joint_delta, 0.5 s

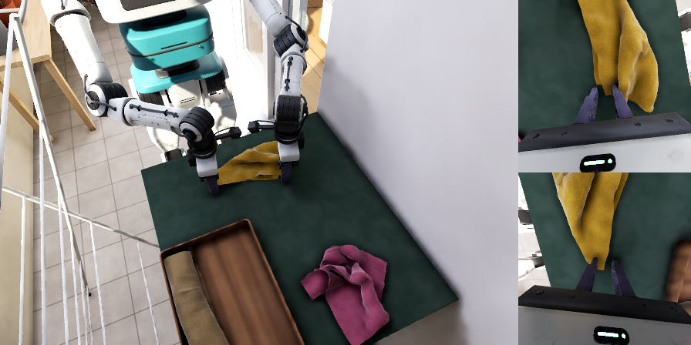R joints 53 -1 -47 62 37 -103 -37, 525 -29 13, -3 0 -100, 98 -19 -3, 34. L joints 55 16 -47 62 46 -99 -77, 567 178 13, -2 0 -100, -96 29 2, 33. Torso joints 378. Base. Camera 1050 -73 784, -54 19 -82, 38 93 -3

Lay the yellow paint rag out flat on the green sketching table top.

R489506499520498499506487 L489510501523501496507488 B500500500
